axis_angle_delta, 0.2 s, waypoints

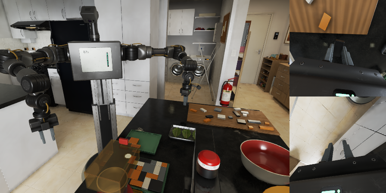R 589 -224 1013, 0 0 -100, -45 90 0, 30. L 285 636 1005, 0 1 -100, 77 -64 0, 25. Base. Camera 1329 118 1496, -92 18 -36, 19 98 0

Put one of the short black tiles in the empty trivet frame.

right position: 0.0 0.0 0.0
left position: 2.8 -5.2 -0.2; rotation: -0.04 -0.02 1.00 1.3; gripper: 2.1
base: 0.0 0.0 0.0
